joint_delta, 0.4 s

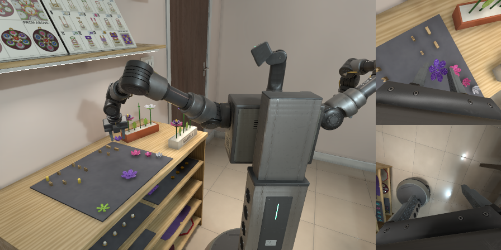R joints -5 128 3 117 -68 32 127, 361 -520 184, 0 0 -100, 0 -100 0, 110. L joints 42 137 -75 111 -34 23 -75, 178 715 122, 37 8 -93, 33 -94 5, 45. Torso joints 600. Base. Camera -932 370 654, 92 -1 -38, -1 -100 1

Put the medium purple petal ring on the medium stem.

L405464703587437399744498 B500500500
